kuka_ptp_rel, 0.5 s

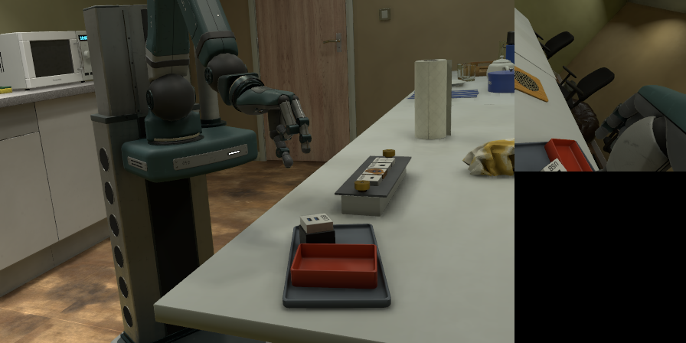R joints 7 9 135 -32 0, 588 -52 142, 50 -7 -86, 86 -10 51, 29, tips 15 16 124, 15 77 126, 6 43 74. Torso joints 470. Base. Camera 1216 -565 318, -80 55 -24, 58 81 -8

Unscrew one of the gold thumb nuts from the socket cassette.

PTP_REL {A1 -9.60, A2 2.77, A3 -11.00, A4 25.49, A5 0.05}
